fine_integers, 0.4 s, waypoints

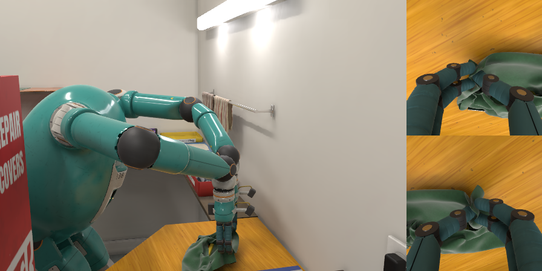R 495 -268 760, 5 0 -100, -15 -99 -1, 0, tips 0 -6 143, 12 8 144, -12 6 145. L 514 -124 760, 4 0 -100, -14 -99 -1, 0, tips 0 7 143, 12 -7 145, -12 -5 144. Base. Camera 450 -1302 1276, -2 98 -18, 100 2 0
49503,-26752,76049,-31292,2405,-749,0,0,-640,14310,1151,795,14429,-1152,641,14476,51407,-12373,75967,-31291,2226,-701,0,0,676,14308,1151,-665,14470,-1151,-542,14426,0,0,0

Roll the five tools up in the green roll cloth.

48102,-26573,77373,-31280,2397,-967,0,0,648,13652,1151,-158,14049,-1151,-419,14006,49947,-12190,77206,-31356,2233,-981,0,0,-623,13639,1152,430,13992,-1151,329,14063,-13,14,1
